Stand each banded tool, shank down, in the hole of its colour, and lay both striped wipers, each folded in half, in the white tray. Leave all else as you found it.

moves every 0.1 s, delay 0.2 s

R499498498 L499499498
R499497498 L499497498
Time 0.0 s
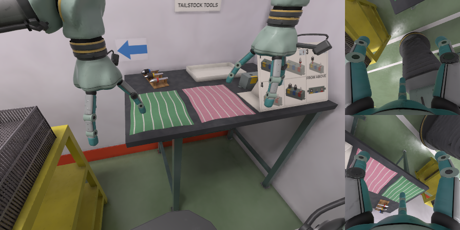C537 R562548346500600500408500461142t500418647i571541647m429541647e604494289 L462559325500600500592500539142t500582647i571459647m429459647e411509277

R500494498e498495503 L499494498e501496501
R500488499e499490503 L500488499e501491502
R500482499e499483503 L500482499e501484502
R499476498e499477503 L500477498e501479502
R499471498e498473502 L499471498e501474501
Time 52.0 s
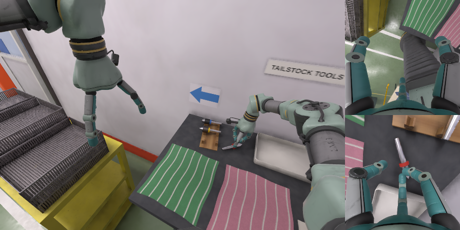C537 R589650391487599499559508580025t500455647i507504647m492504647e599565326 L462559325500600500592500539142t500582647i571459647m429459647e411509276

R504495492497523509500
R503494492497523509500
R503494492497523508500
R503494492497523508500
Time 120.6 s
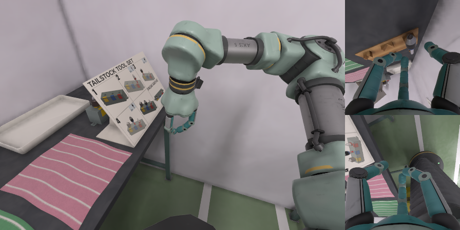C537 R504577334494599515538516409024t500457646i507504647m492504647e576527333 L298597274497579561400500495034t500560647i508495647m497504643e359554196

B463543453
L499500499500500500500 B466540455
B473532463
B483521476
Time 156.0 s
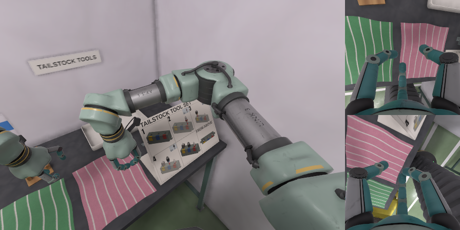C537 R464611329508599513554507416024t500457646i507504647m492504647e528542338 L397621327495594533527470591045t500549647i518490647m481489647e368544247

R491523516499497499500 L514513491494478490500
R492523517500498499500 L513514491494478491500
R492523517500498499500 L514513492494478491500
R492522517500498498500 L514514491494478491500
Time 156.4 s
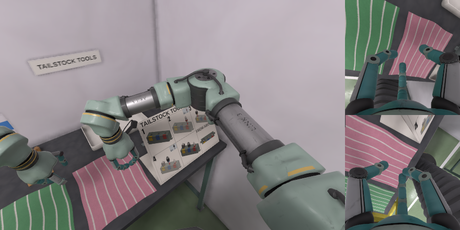C537 R461619334510599512556504417024t500457646i507504647m492504647e524546337 L401626324499597525500475597045t500549647i518490647m481489647e369546250

R492523517500498498500 L514513491494478490500
R491523517500497498500 L513514491494478490500
R491523517500497498500 L513514491494478490500
R491523518500498498500 L514514491494478490500
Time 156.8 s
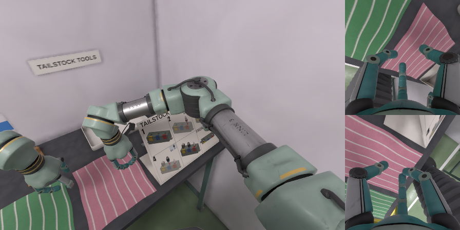C537 R458627340512599512558503419024t500457646i507504647m492504647e520551336 L405631321504598518473483595045t500549647i518490647m481489647e370551251

R492522517500498498500 L514513491494479491500
R493521515 L512512492495481492500
R495516512500498499500 L510509493496485494500
R497511508 L507506495497490495500
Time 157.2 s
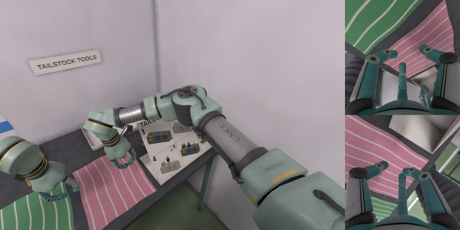C537 R455635346515598512560500420024t500457646i507504647m492504647e515557334 L409636318511598513449494586045t500549647i518490647m481489647e370556252

R499505504 L505503497498494497500
hold
hold
L502498499
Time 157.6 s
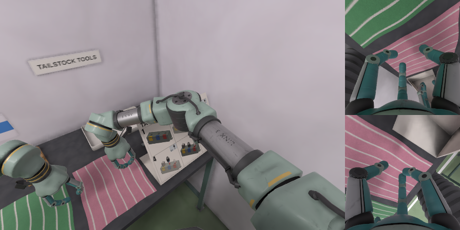C537 R453639349515598512561500421024t500457646i507504647m492504647e512560333 L411639317515598512439500579045t500549647i518490647m481489647e370559251

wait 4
R501498499
R500498499
hold
hold
hold
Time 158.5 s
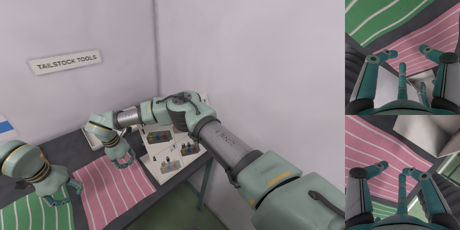C537 R453639349515598512561500421024t500457646i507504647m492504647e512560333 L411639317515598511438500579045t500549647i518490647m481489647e369559251

Lt500512500i492504500m509505500
Lt500513500m508504500
Lt500512501i492505500m509505500
Lt500508500m505503499
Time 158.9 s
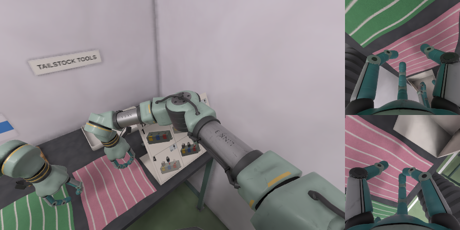C537 R453639349515598512561500421024t500457646i507504647m492504647e511560333 L411639317515598511438500579044t500555647i515491647m485491647e369559251

Lt500507500
Lt500508500
Lt500507500
Lt500506500
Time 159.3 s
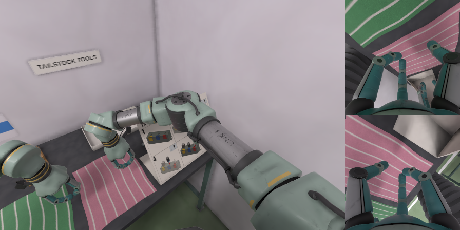C537 R453639349515598512561500421024t500457646i507504647m492504647e511560333 L411639317515598511438500579042t500567647i509495647m491495647e369559251

Lt500507499
Lt500507499
hold
hold
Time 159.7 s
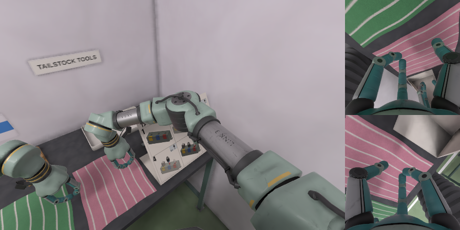C537 R453639349515598512561500421024t500457646i507504647m492504647e511560333 L411639317515598511438500579048t500576647i509495647m491495646e369559251

hold
Rt500487500i501501500m499501500
Rt500483501
Rt500485501
Rt500489501
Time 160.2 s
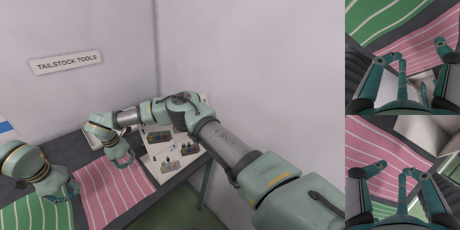C537 R453639349515598512561500421029t500450647i508505647m492504647e511560333 L411639317515598511438500579051t500580646i509495647m491495646e369559251

Rt500491500
Rt500491500
Rt500491500
Rt500492500
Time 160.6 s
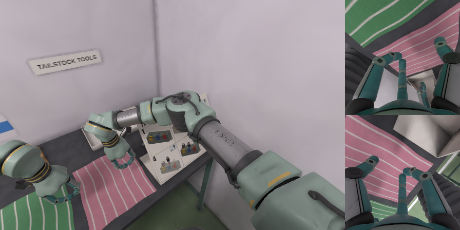C537 R453639349515598512561500421041t500434648i508505647m491505647e511560333 L411639317515598511438500579051t500580646i509495647m491495646e369559251

Rt500492499
Rt500493499
Rt500495499
hold
